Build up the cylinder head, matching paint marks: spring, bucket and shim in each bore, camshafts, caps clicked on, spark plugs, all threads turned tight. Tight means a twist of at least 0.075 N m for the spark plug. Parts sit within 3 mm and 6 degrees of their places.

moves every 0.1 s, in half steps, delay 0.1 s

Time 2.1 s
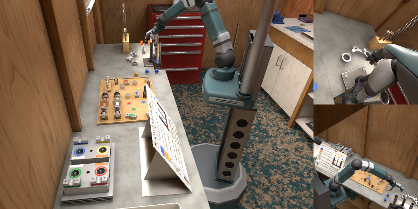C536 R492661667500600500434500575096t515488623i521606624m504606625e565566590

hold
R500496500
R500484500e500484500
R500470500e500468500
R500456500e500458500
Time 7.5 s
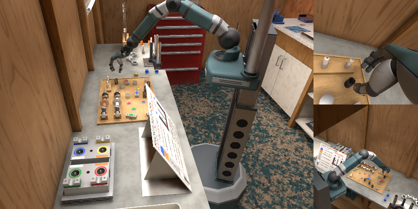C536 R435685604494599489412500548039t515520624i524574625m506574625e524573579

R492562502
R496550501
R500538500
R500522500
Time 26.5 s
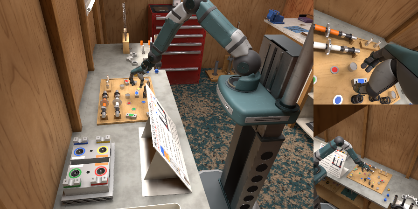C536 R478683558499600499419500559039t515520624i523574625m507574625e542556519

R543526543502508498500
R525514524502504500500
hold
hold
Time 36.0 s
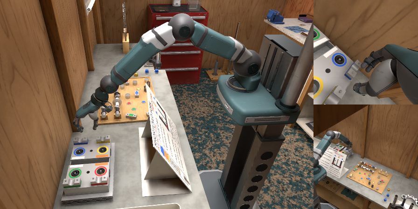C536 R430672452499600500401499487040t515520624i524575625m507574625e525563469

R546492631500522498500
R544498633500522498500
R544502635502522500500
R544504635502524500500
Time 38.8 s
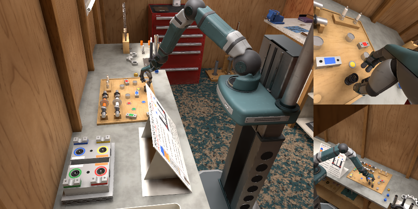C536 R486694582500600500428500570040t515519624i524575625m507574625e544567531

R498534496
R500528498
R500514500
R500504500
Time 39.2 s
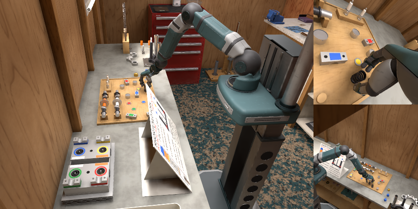C536 R486699582500600500428500569040t515519624i524575625m507574625e542571533

hold
Rt500506500i500495500m500495500
hold
hold
Rt500504500i500496500m500495500
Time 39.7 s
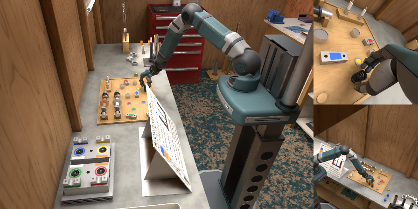C536 R486699582500600500428500570031t515524624i524570625m507570625e542571533

Rt500504500i500496500
Rt500504500i500496500m500495500
Rt500504500i500495500m500495500
Rt500504500i500495500m500495500
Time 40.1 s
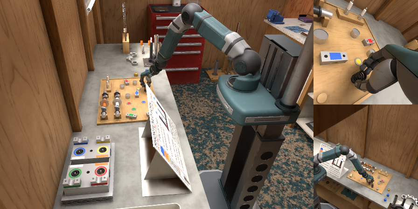C536 R486699582500600500428500570022t515528624i524566625m507565625e542571533

Rt500499500i500498500m499500500
Rt500505498m500499499
Rt501511497i499497499m500497498
Rt501512497m500495498
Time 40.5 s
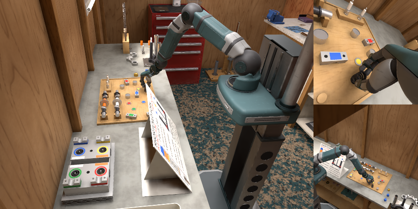C536 R486699582500600500428500570019t516530624i524564626m507564625e542571533

Rt500508498m500496499
Rt500508498i499495498m500495498
hold
hold
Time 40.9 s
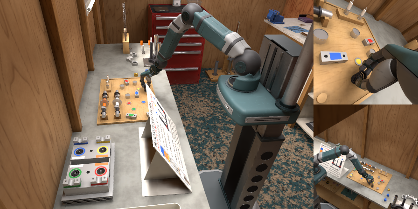C536 R486699582500600500428500570018t516530624i524564625m507564625e542571533

R498476498
R496450492500498500500
R486430465500492500500t500509498
R474424434500488500500t500510498
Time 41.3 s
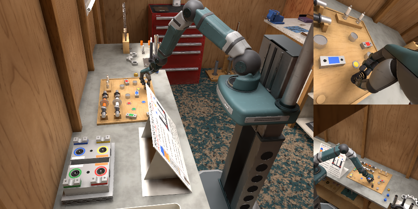C536 R485690579500600501426499568018t515530624i524564625m507563625e544564529

R462426407500482500500t501511497
R455430391498478498500t501512497i499495499m499494499
R453434383498476498500t501512496i499494499m499494498
R453438379500476500500
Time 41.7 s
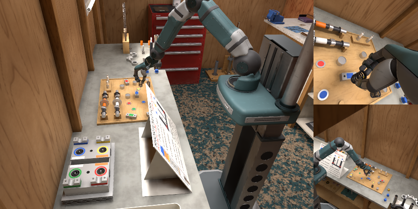C536 R476675557500600501417500556018t515531624i524564625m506563625e545551515

R456446375500476500500
R456450371498474500500
R456456367498474500500
R456460365498472500500
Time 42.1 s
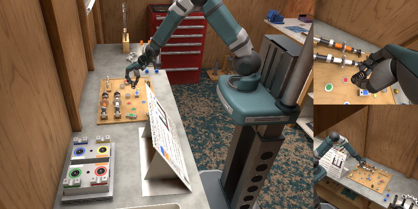C536 R467664531500600500408500539018t515531624i524564625m506563625e546543501

R458466363500472500500
R460472361498472500500
R463478359498472500500
R465484358500472500500
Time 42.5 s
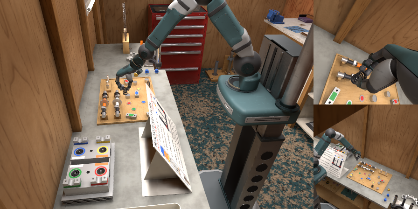C536 R459658503500600500402500519018t515531624i524564625m506563625e546540489

R467490358500472500500
R469496356498472500500
R471502354498472500500
R473508354498472500500
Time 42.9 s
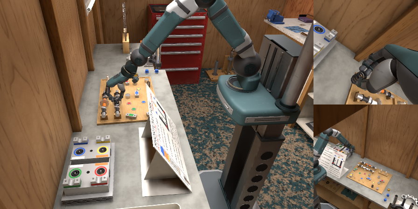C536 R453657474500600500400500499018t515531624i524564625m506563625e544541478

R477514354500474500500
R481520357498474500500
R485528357498476502500
R487534357498476502500
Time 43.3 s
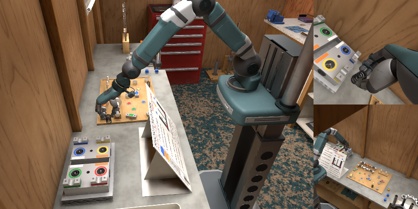C536 R449661444500600500402500480018t515531624i524564625m506563625e538547466

R491542357500476500500
R494546361500476500500
R498550372498480502500
R501550386498482502500
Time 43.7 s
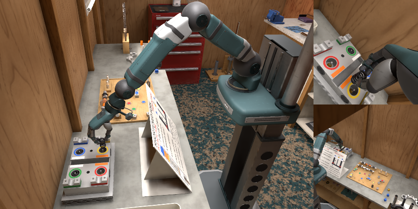C536 R447670416500600500407500464018t515531624i524564625m506563625e533557453

R503544412498486500500
R504532438500490500500
R502516466
Rt500511497
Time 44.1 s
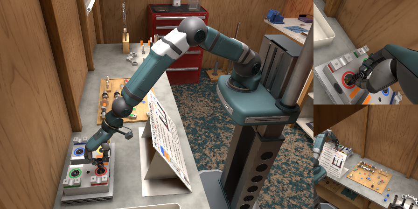C536 R448677402500600501410501456018t515531624i524564625m506563625e531565446

R500500498
hold
hold
R500506500
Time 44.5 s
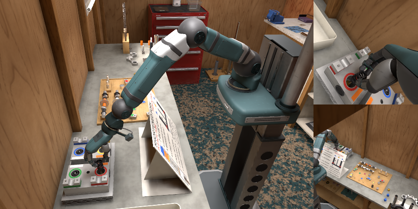C536 R448677402500600500410500456018t515531624i524564625m506563625e531565446

R500512502
R500516502
R500518502
R500520500
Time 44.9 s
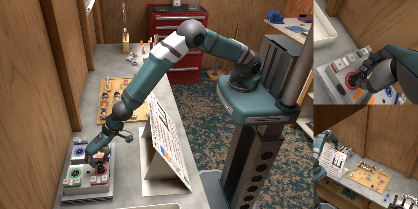C536 R448680402500600500410500456018t515531624i524564625m506563625e530567446

R500522500
R502524500
R502526502
R500524500
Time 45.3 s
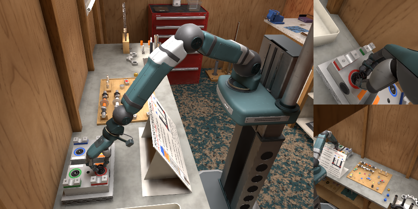C536 R448685402500600500410500456018t515531624i524564625m506563625e529570445

R500522500t500508498i499495498m500495498
R500514500t500503499i500498499m500498499
Rt500499500i500501500m500501500
Rt500497500i500504500m500504500
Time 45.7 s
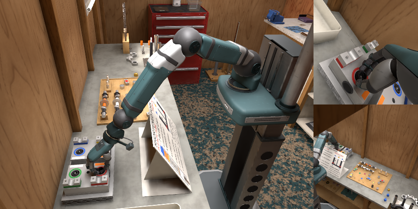C536 R448688402500600500410500456020t515529624i524564625m506564625e528572445

Rt500496500i500506500m500505500
Rt500493500i500508500m500508500
Rt500492500i500505500m500505500
hold
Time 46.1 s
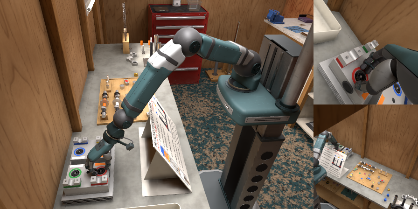C536 R448688402500600500410500456034t515523624i524572625m506571625e528572445

Rt500498500
Rt500501500
Rm501500500
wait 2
R500476502
R500450506500502500500t500498500i500502500m500503500
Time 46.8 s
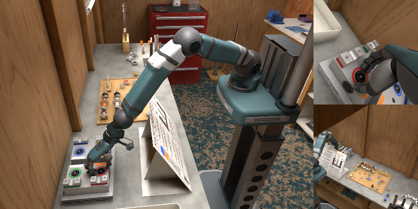C536 R448687402500600500410500456035t515522624i524572625m507572625e528571445

R500432532500506500500
R502428564500510500500
R502436598500516500500
R504450623500520500500
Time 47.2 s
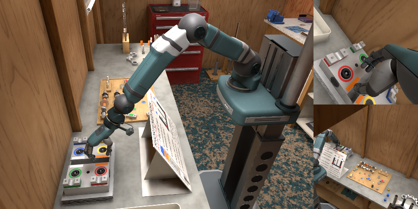C536 R448672415500600500407500463039t515520624i524574625m507574625e533559452

R504462634500522500500
R503468640500524498500
R503474642502524498500
R503480644502524500500
